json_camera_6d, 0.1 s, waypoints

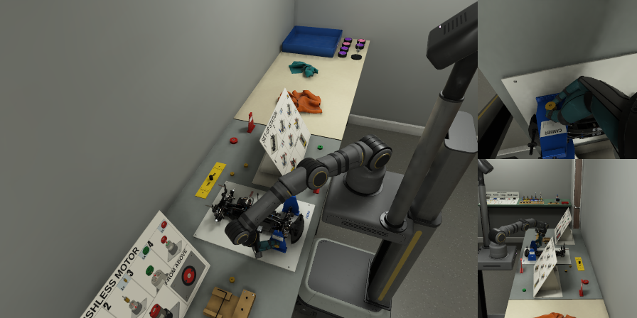R 132 314 1148, 92 5 39, -35 56 75, 5, tips 13 26 104, 13 52 105, 5 37 61. Base. Camera 1066, -6 -73 -68
{"arm": {"position": [0.132, 0.314, 1.148], "rotation": [0.176, 0.826, -0.535, -0.348, 0.561, 0.751], "gripper": 0.005, "thumb": [0.013, 0.026, 0.104], "index": [0.013, 0.052, 0.105], "middle": [0.005, 0.037, 0.061]}, "base": [0.000, 0.000, 0.000]}

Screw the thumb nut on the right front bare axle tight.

{"arm": {"position": [0.134, 0.314, 1.145], "rotation": [0.013, 0.948, -0.318, -0.726, 0.227, 0.649], "gripper": 0.000, "thumb": [0.015, 0.048, 0.095], "index": [0.016, 0.031, 0.096], "middle": [0.005, 0.037, 0.057]}, "base": [0.000, -0.001, 0.000]}
